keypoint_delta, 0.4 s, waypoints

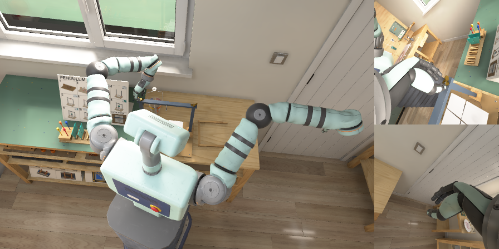R 623 870 566, 0 100 1, 51 -1 86, 22, tips 12 22 104, 20 56 105, 5 57 105. L -168 1124 881, 0 100 0, 59 0 81, 18, tips 13 -24 105, 20 -55 105, 6 -54 105. Base. Camera 1486, 6 84 54, 100 -7 0

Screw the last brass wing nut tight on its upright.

R499500500499500496503500504t500500500i500500500m500500500 L499518500501501506499501496t500500500i500500500m500500500 B500500500
